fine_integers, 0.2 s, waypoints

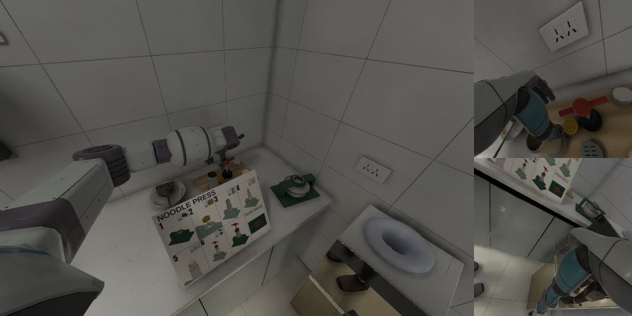R 244 -300 26, 0 0 -100, 82 58 -1, 119, tips 21 -14 152, 30 130 154, 6 130 154. L 760 363 140, 1 0 -100, -33 -94 -1, 64, tips 21 -16 153, 30 -100 155, 6 -101 155. Base. Head 18 38. Camera 109 27 754, 74 25 -62, 31 -95 0
24433,-29978,2566,-14402,-27899,99,11900,2130,-1363,15190,2992,12964,15358,575,13031,15450,76001,36251,14011,-30912,5312,-86,6435,2144,-1585,15336,2972,-9976,15468,602,-10143,15458,0,0,0,3187,6702

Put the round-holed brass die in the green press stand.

24423,-29956,2516,-14399,-27892,109,11900,2124,-1353,15192,2996,12954,15362,572,13023,15453,77785,34944,17310,-30777,6262,32,6600,2163,-1445,15335,2972,-10101,15467,601,-10087,15456,1,-1,-2,3183,6702
